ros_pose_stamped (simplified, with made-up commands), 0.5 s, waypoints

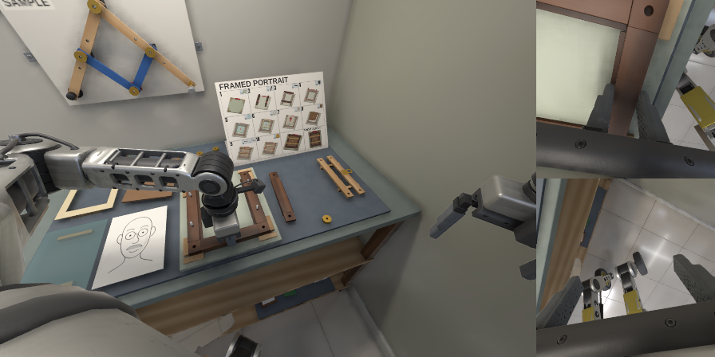R 379 -239 176, 0 0 -100, -22 -97 0, 110. L 312 207 43, 0 0 -100, -77 -63 0, 27. Base. Head 21 44. Camera 116 30 478, 67 26 -70, 36 -93 0
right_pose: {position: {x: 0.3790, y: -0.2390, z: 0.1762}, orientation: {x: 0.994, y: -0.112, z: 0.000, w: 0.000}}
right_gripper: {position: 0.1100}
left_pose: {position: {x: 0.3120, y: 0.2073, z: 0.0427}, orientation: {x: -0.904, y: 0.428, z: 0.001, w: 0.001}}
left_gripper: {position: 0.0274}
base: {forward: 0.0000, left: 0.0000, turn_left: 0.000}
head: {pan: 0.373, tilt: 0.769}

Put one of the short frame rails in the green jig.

left_pose: {position: {x: 0.3120, y: 0.2073, z: 0.0417}, orientation: {x: -0.904, y: 0.428, z: 0.001, w: 0.001}}
left_gripper: {position: 0.0444}
